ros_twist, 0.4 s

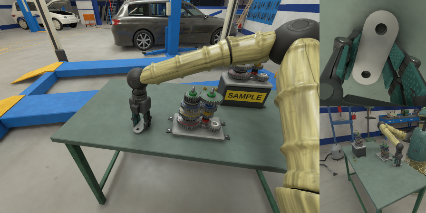R 659 -35 18, 0 0 -100, -59 -81 0, 43. Base. Head -11 35. Camera 136 -18 483, 80 -16 -58, -20 -98 0

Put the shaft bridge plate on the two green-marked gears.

twist: {linear: {x: -0.002, y: -0.002, z: 0.048}, angular: {x: 0.00, y: 0.00, z: -0.02}}
gripper: {position: 0.034}
cmd_vel: {linear: {x: 0.000, y: 0.000}, angular: {z: 0.000}}
head: {pan: 0.00, tilt: 0.00}
